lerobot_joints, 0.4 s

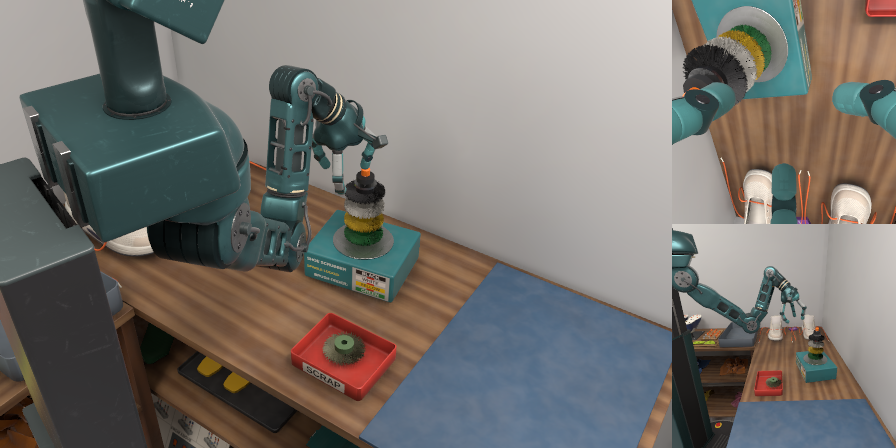R joints -38 42 117 -35 -114 -152, 492 247 1130, 21 13 -97, -95 25 -17, 70, tips 0 -44 152, 38 22 152, -37 22 153. Torso joints 704. Base. Camera -193 -639 1839, 48 64 -60, 80 -60 0
{"j1.pos": -38.2, "j2.pos": 42.2, "j3.pos": 117.4, "j4.pos": -35.1, "j5.pos": -113.5, "j6.pos": -151.9, "grip.pos": 47, "thumb_x.pos": 0.0, "thumb_y.pos": -43.6, "thumb_z.pos": 152.2, "index_x.pos": 37.7, "index_y.pos": 21.8, "index_z.pos": 152.4, "middle_x.pos": -37.3, "middle_y.pos": 21.5, "middle_z.pos": 152.9, "t1.pos": 704.1, "forward.pos": 0.0, "left.pos": 0.0, "turn_left.pos": 0.0}

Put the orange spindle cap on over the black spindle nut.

{"done": true}
